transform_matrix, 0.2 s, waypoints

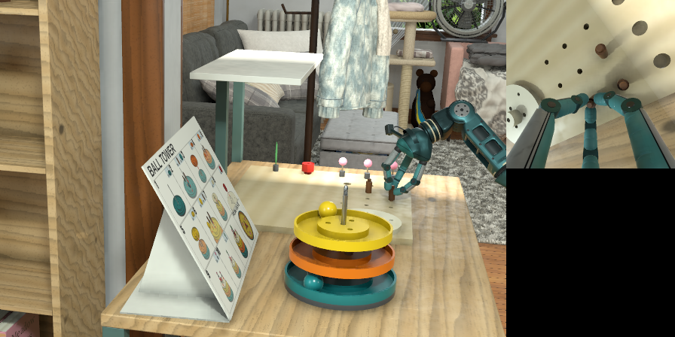R 421 -91 52, 39 9 -92, -82 -41 -39, 11, tips 0 -12 152, 13 7 152, -12 7 152. Base. Camera 431 1729 585, 18 -95 -27, -98 -20 3
matrix: 0.410 -0.823 0.392 0.421 -0.907 -0.412 0.085 -0.091 0.091 -0.391 -0.916 0.052; gripper: 0.011; thumb: 0.000 -0.012 0.152; index: 0.013 0.007 0.152; middle: -0.012 0.007 0.152
base: 0.000 0.000 0.000

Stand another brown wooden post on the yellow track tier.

matrix: 0.410 -0.823 0.392 0.421 -0.907 -0.412 0.084 -0.091 0.092 -0.391 -0.916 0.064; gripper: 0.000; thumb: 0.000 -0.004 0.148; index: 0.002 0.002 0.147; middle: -0.001 0.000 0.146
